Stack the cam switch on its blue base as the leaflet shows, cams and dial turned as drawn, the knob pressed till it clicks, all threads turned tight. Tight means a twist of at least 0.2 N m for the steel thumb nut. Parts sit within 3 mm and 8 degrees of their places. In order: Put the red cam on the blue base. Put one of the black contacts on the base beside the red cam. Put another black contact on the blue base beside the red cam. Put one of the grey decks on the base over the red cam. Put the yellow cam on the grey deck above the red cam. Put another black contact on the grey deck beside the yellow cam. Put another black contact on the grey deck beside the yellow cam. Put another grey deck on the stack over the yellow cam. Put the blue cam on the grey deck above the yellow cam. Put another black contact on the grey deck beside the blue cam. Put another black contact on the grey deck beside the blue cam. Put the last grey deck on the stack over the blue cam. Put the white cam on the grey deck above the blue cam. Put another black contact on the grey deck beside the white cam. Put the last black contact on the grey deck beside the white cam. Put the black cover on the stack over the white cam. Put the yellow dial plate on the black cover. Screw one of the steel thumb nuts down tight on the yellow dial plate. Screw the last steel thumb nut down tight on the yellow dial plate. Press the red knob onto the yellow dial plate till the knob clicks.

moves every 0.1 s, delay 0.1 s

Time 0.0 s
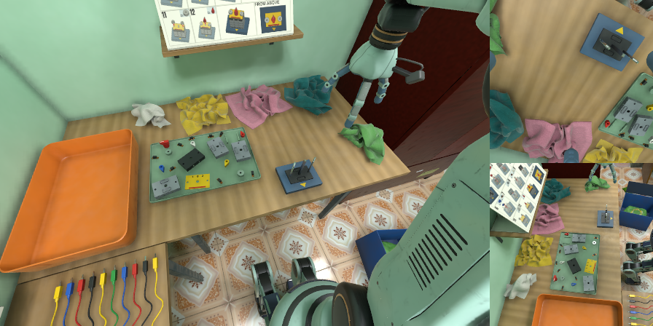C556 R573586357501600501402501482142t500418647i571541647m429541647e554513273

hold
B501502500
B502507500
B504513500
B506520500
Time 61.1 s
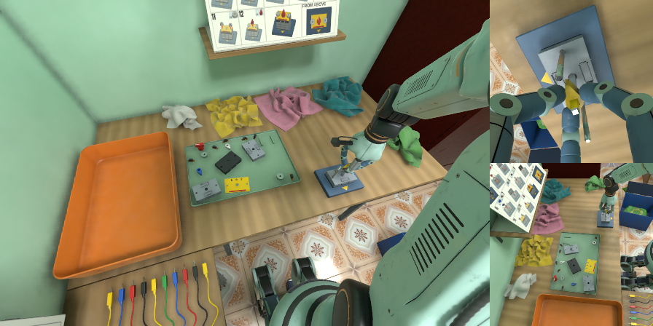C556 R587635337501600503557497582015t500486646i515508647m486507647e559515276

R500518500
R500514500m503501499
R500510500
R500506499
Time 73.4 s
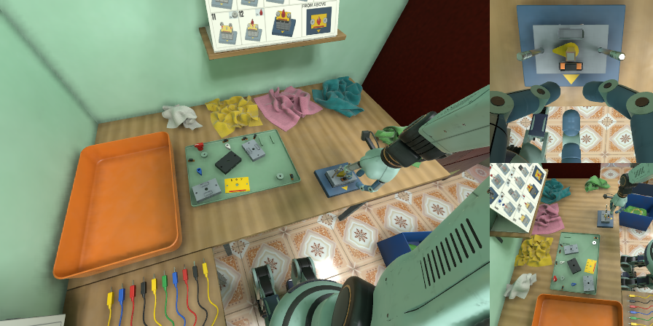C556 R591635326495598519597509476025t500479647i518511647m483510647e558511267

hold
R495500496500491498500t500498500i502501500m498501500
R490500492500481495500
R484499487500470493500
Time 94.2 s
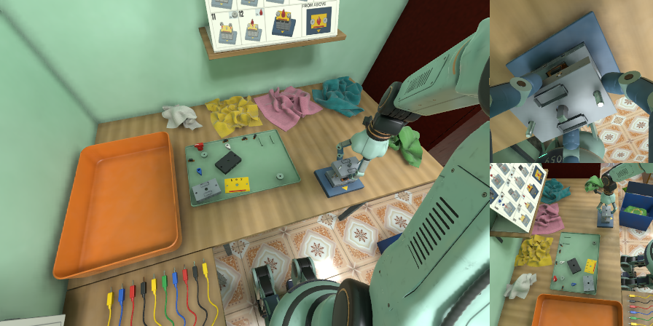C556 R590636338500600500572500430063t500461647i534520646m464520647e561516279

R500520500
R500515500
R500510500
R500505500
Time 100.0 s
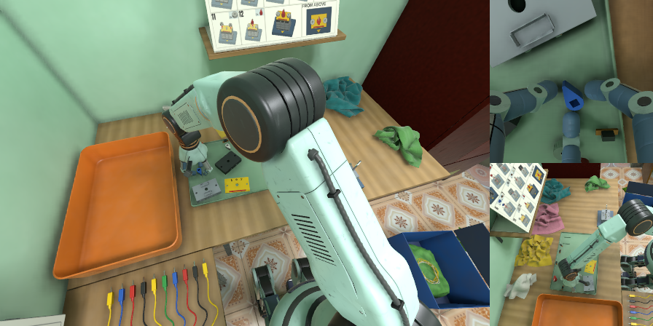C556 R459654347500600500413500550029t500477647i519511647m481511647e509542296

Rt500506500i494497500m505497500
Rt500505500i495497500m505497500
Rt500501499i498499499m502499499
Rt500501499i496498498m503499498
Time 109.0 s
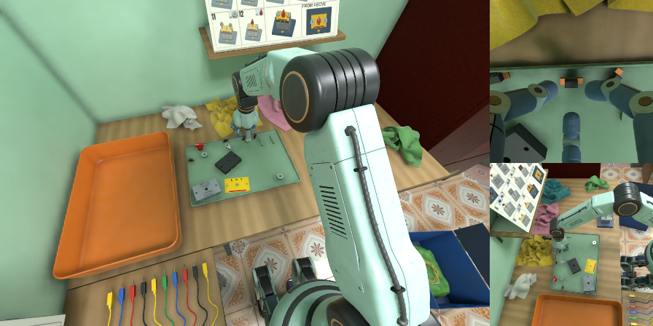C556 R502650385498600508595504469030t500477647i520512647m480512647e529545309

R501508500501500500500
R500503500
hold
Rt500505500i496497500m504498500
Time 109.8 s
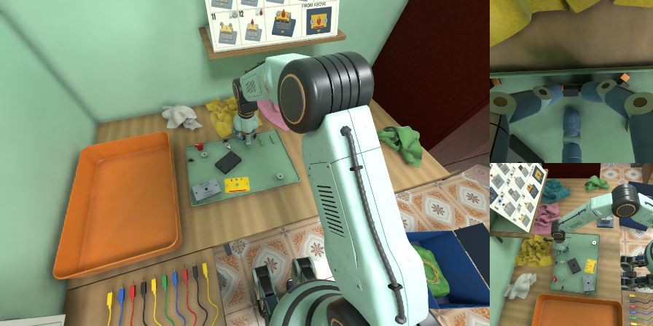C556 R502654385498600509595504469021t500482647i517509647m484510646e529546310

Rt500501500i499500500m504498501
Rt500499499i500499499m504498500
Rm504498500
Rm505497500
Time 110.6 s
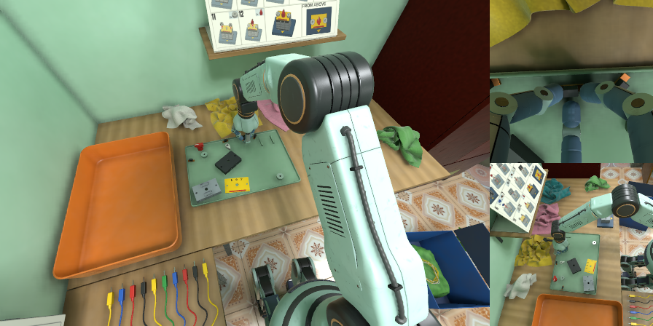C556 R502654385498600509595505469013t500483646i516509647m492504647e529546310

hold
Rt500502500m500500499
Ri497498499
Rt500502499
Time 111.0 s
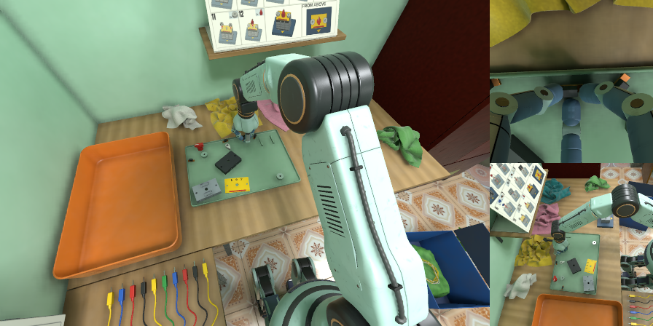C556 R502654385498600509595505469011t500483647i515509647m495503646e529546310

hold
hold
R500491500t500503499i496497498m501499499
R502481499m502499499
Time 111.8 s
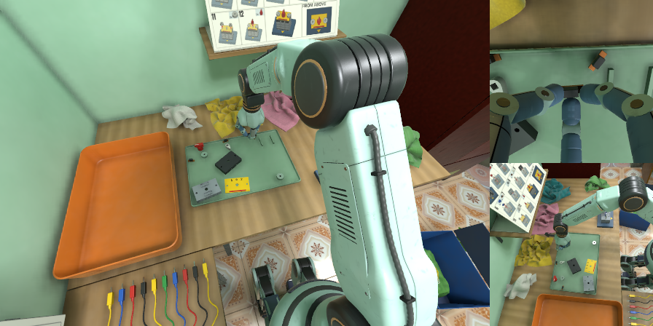C556 R508643381498599510595505470009t500484646i514510647m497502645e532539305

R550481465
R551482464501499500500
R551482465501499500500
R551482465501499500500i498498499
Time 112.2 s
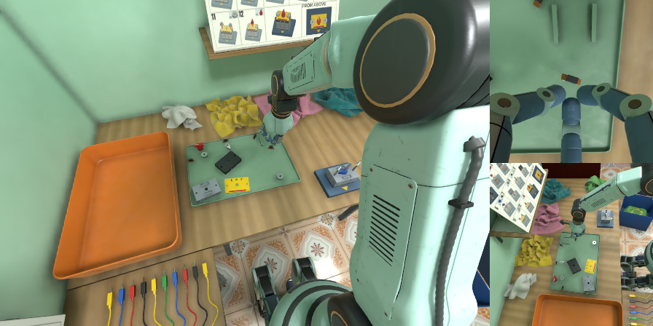C556 R530635366497599513596507472005t500485646i512507646m497502645e543523291

R551482465501499500500t500503501i498499501m500500502
R551482465501499500500
R551482465501499500500t500504501i498499501
R552481465501499500500t500505500i496498500
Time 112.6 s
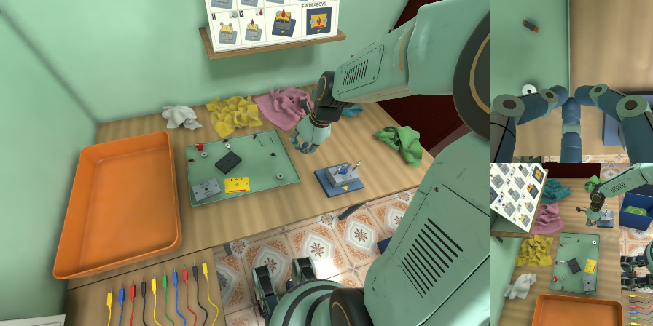C556 R553627350496599516596508473003t500488647i510506647m496502647e550513274

R547483469501499500500t500506500i496497500
R527491482t500506499i495497499
Rt500506499i494497499
Rt500505497i495497497m505496496
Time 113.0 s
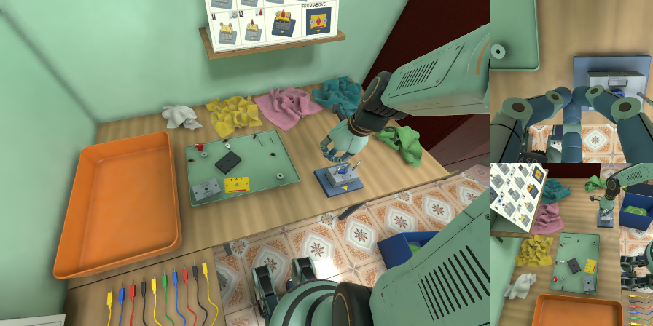C556 R568622339495598518596509475000t500492648i508505648m495504648e552509261

R500500501500500500500i495497497m505496496
R497500503498500500500t500500498i499499498m501498498
R493500507495500499500t500491499i506504499m492504499
R489500513492500498500t500486500i512507500m485508500
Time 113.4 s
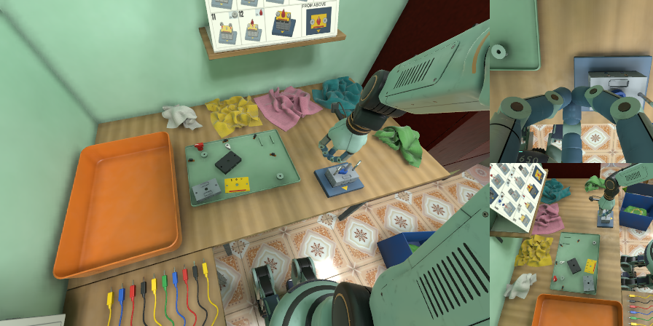C556 R567622340496599515596508474001t500491647i508504647m495504647e552509262

R487499515490500497500t500487500i512507500m486508500
R488500514490500497500t500492500
R491500510493500498500
R495500505496500499500m498501500
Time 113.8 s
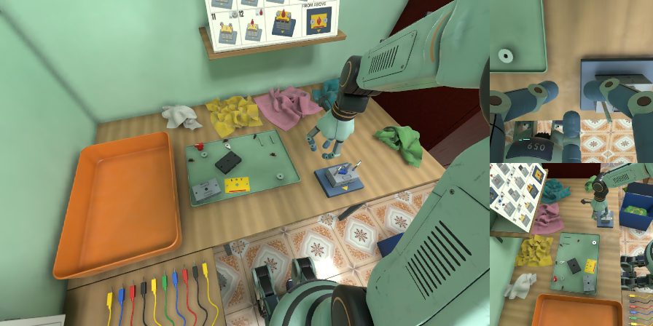C556 R562622346500600502596501474029t500477647i520511646m481511646e552512271

R499500502
hold
R500500500
R499500500
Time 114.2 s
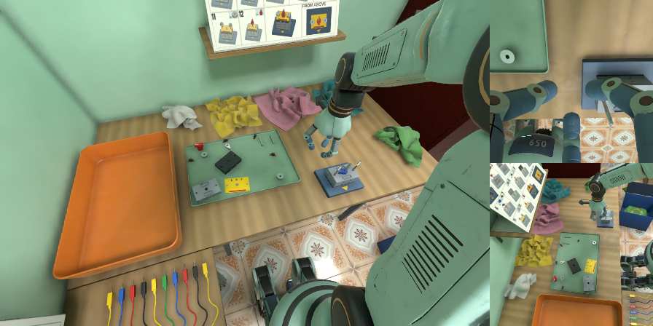C556 R561622346500600499596500474031t500476647i521512647m480512647e552513274

R493505503501503500500t500504499i495498498m505497498
R486511508501507500500t500501500i499500500m501499500
R476518513502511500500t500503499i496498499m504497499
R467525517503516499500t500499501i501501501m498501501
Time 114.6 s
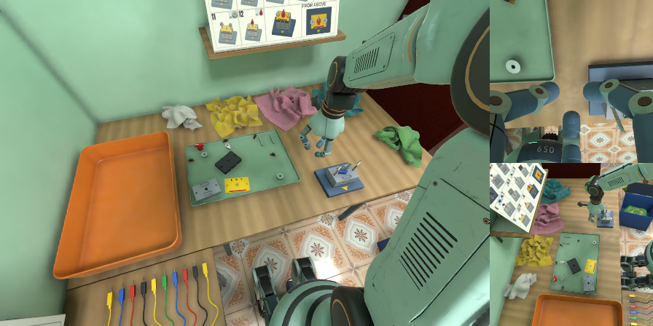C556 R557625349500600501594500467027t500478646i519511646m482511646e552514276

R461529520503519499500
R457532523504520500500i502501501m498501501
R459531521504519500500
R463528518504518501500
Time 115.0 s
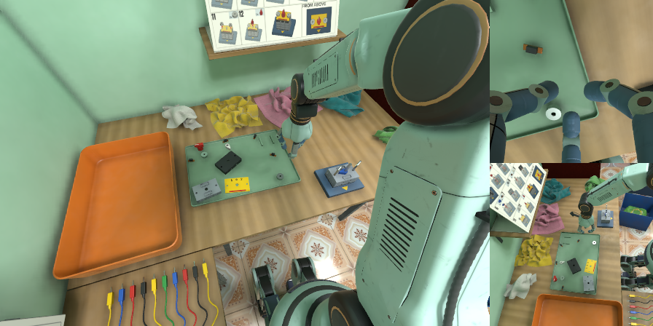C556 R540638358502600505581501441029t500477647i519511647m481511647e547520286

R472521514503513501500
R482514510502509501500
R490507506
R497502501501501500500
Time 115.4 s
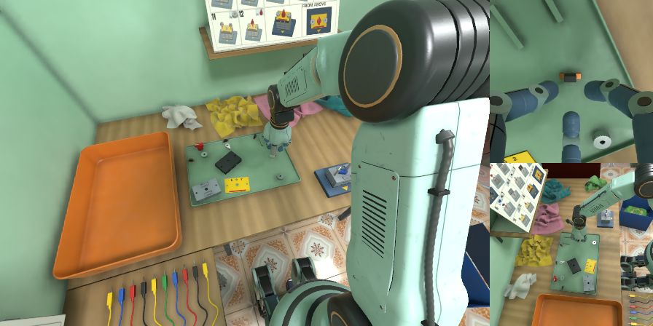C556 R529646364503600508569504428029t500477647i519511647m480511647e541527295

R500500500
hold
R500501500
R501507500500501500500
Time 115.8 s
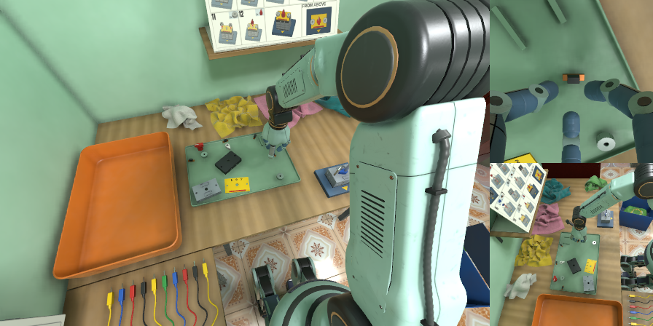C556 R528647364503600508569504428029t500477647i519511647m480511647e541527295

R502515499500502500500
R502517499500502500500
R501515499
R500509500
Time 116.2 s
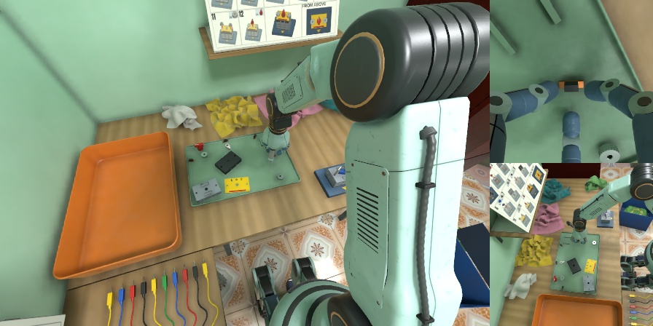C556 R529653364503600508567504426029t500477647i519511647m480511647e540529298

R500503500
hold
Rt500506500i496497500m504498500
Rm505498500
Rt500506500i495497500m505498500
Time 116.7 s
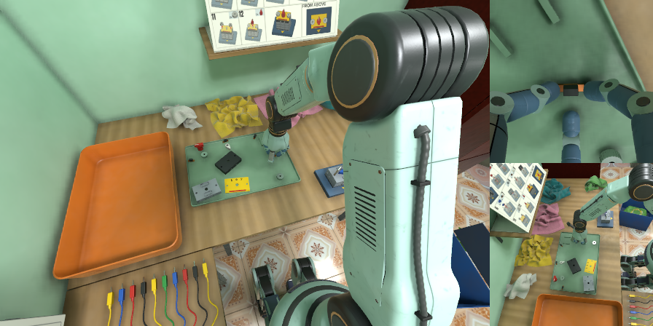C556 R529654364503600508567504426024t500481647i518510647m482510647e540530299

Rt500506500i495497500m505497500
Rt500501500i499500500m505497500
Rt500500499m505497500
Rm505497500
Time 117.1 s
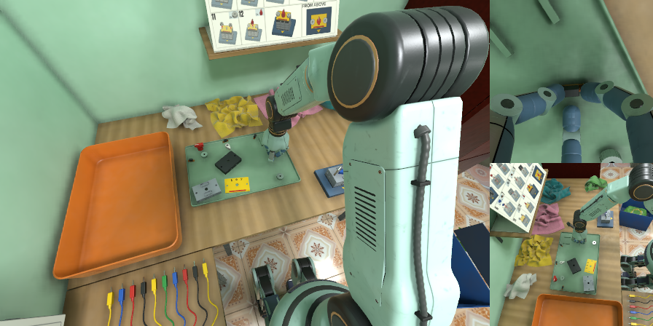C556 R529654364503600508567504426016t500484647i516510648m488507647e540530299

Rm505497500
Rm505497500
Rt500501500i498498499m502499499
Rt500502499i496497498m501499498
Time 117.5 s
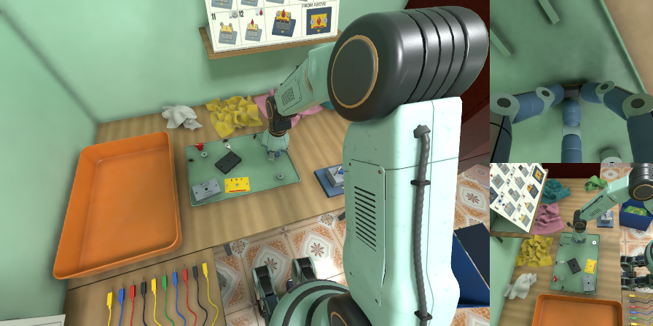C556 R529654364503600508567504426012t500484647i516510647m494504647e540530299

hold
hold
hold
R500491500
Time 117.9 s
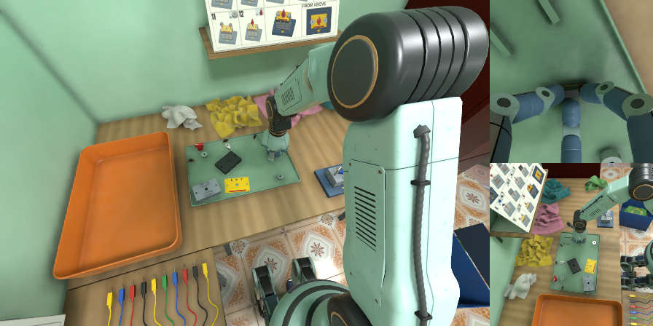C556 R529654364503600508567504426011t500484646i515510647m494503645e540530299

R501482499t500503499i496497498m501499500
R506477492501498501500
R512476482501495501500
R521479468501492500500i496496498m501500499
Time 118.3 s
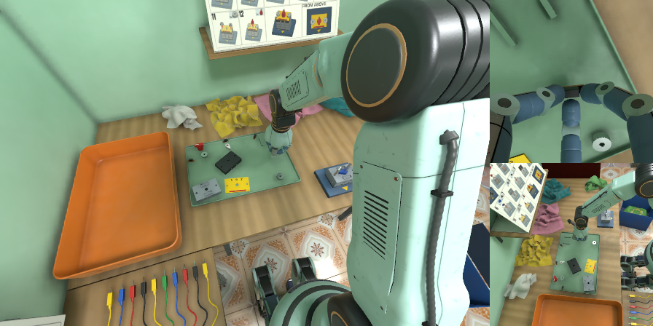C556 R531646361502600509569506428010t500485646i515510647m495503645e542526294

R530482455501489500500
R533484450502488500500
R535483449502487500500
R536483448502487500500
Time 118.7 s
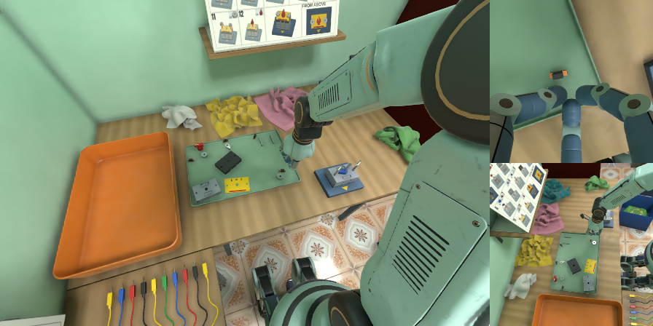C556 R543638342500599513580508440005t500487646i512506645m496503644e547515277

R537484450502487500500t500503501i498499501m500500502
R543486459502487499500
R550488470502487499500t500503501i497499501m501499502
R558492486502487499500t500505500i496498500
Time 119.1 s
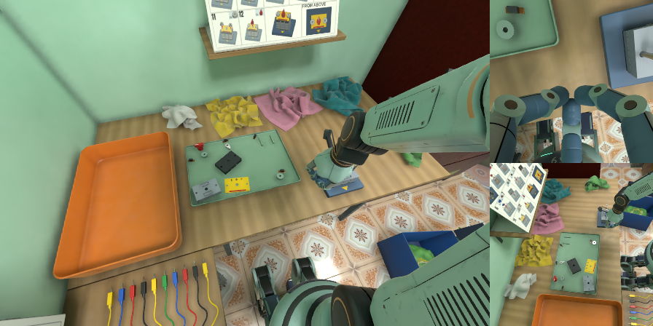C556 R561632323497598517590510458003t500489647i510506646m495503646e550508255

R558496500502489499500t500505500i496498500
R535499504501494499500t500506499i495497499
R512500502t500503499i498499499m502498499
Rt500505497i495497497m505496496
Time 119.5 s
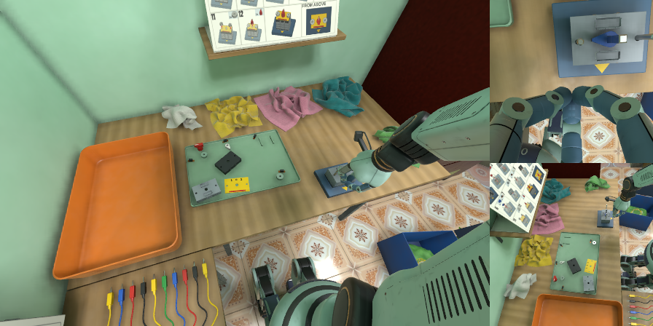C556 R579630321495598520595511470000t500492648i508505647m495504648e551508255

Ri495497497
R499499502499500500500t500504498i496498498m504497497
R496495505496500500500t500497499i502501499m498501499
R492490510493500498500t500488500i509506500m489506500
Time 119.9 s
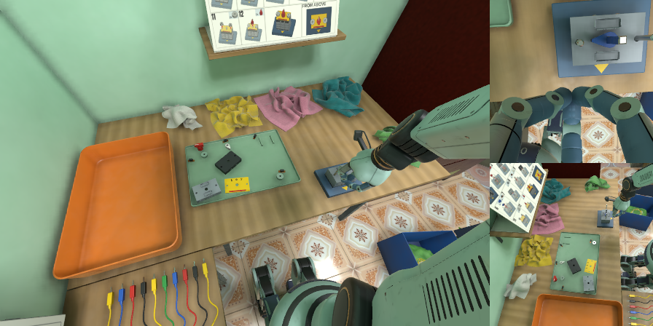C556 R579629321496598518595510470000t500492647i508504647m495504647e551508256

R489485515490500497500t500485500i512507500m485508500
R488484517489500497500m487507500
R491487514491500498500
R494492509494500499500i503502500
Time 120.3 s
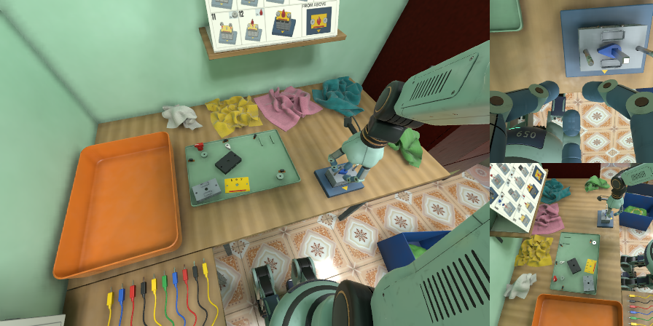C556 R575623327500600504595502469028t500477647i519511647m481511647e552508259

R497496504
hold
hold
R496503502500491500500t500501500i499500500
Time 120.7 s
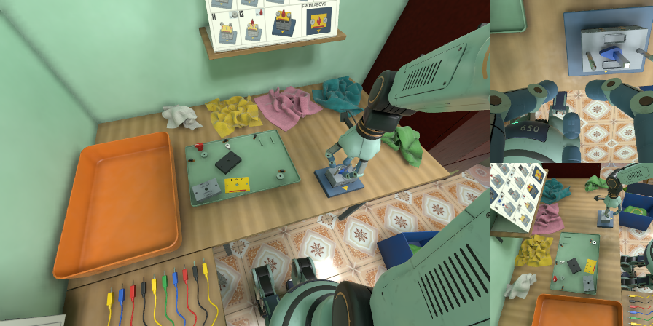C556 R574622329500600500595500469031t500476647i521512647m480512647e552509261

R491506505499481500500i499499500m501499500
R486509508499470501500
R482512510499460501500
R479514512499453501500
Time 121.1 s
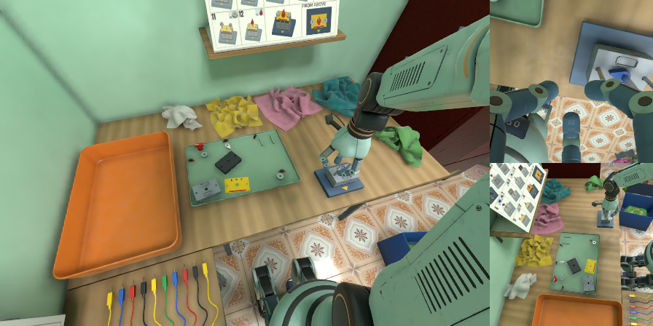C556 R569625331500600499600500504029t500477647i520511647m480511647e552510264

R478514512499452502500
R478515512499451502500
R478515512499450502500
R477515513499450503500
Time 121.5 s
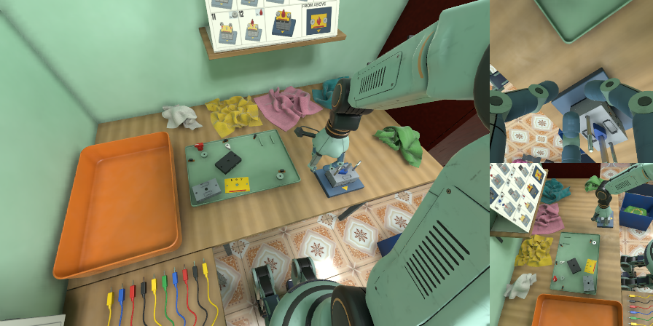C556 R559631336500600497571502571029t500477647i520511647m480511647e552513272

R477515513499450503500
R478515512499450503500
R477515512499450504500
R477515512499451504500
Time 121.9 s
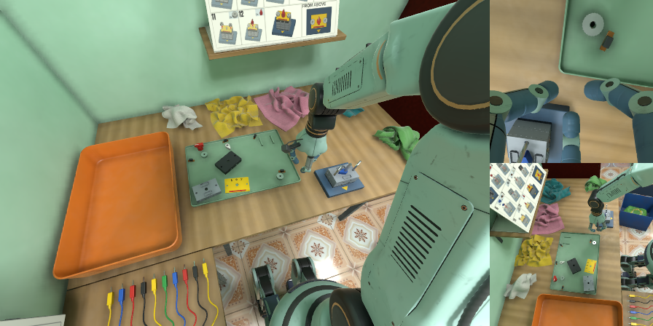C556 R549638342500600494502506600029t500477647i520511647m480511647e550517280

R478514513499451504500
R479513512499453504500
R481513510499457504500
R485510508499467504500
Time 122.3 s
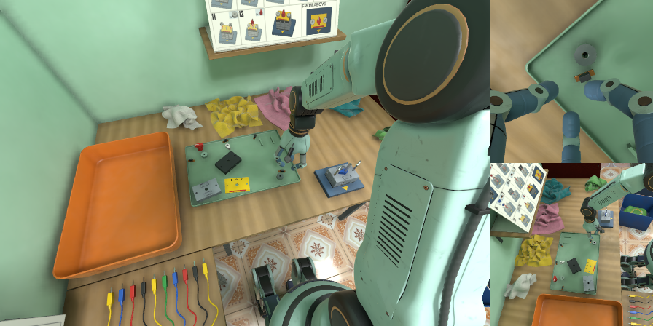C556 R540644347500600492435506576029t500477647i520511647m480511647e546522289

R490506506500478503500
R495504503500488501500
hold
hold
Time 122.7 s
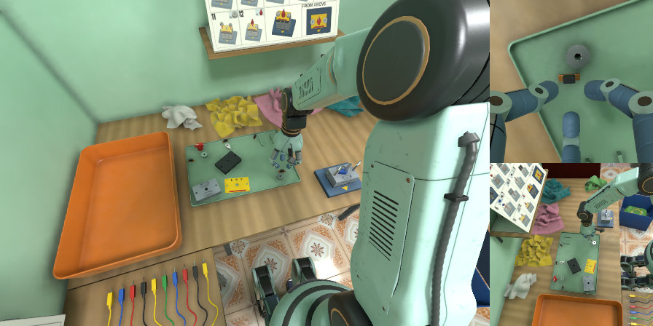C556 R536647349500600491416505554029t500477647i520511647m480511647e545525293

hold
R501508500500498500500
R502516500500495501500
R502517500
R501514500501499500500
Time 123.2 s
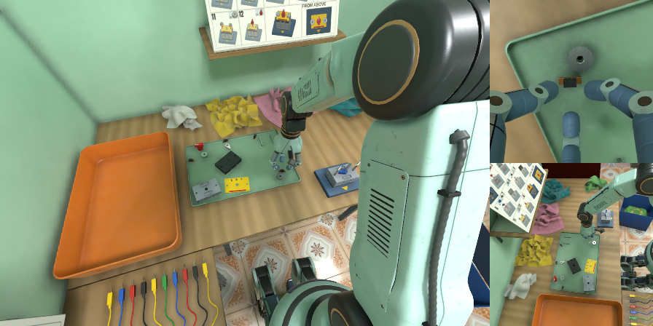C556 R536650349500600491414504551029t500477647i520511647m480511647e544526295

R500509500
hold
hold
Rt500506500i496498500m504498500
hold
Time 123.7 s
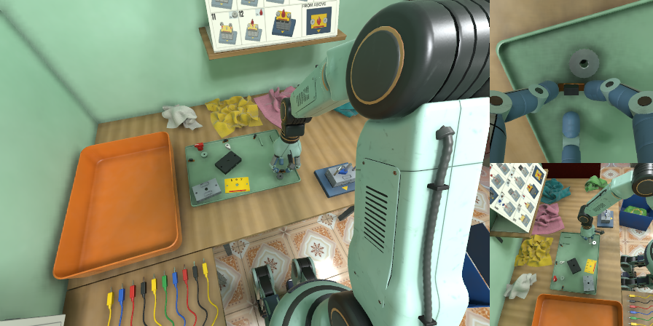C556 R536654350500600492414504550029t500477647i520511647m480511647e544528297

Rt500506500i495498500m504498500
Rt500506500i495498500m504498500
Rt500506500i495497500m504498500
Rt500501500i498498500m504497500
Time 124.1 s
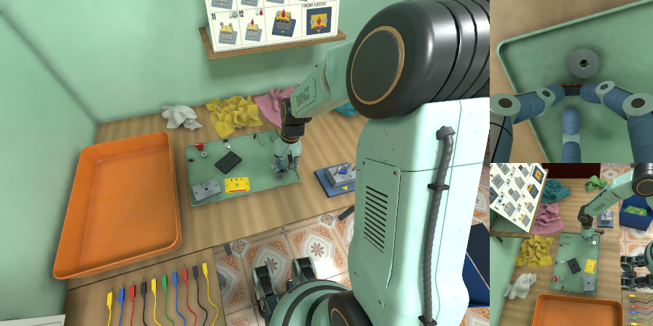C556 R536654350500600492414504550017t500485647i515509647m485509647e544528297

Rt500500499i500499499m505497500
Rm505497500
Rm505497500
Rm505497500
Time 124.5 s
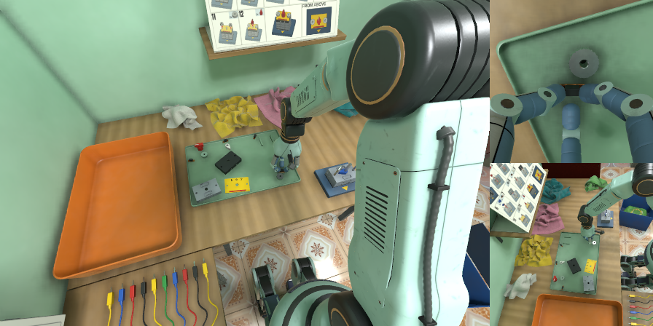C556 R536654350500600492414504550013t500485647i514509647m490506647e544528297

Rm505497500
Rt500503499i498498499m502499498
hold
Rt500503499i497498499m500500499
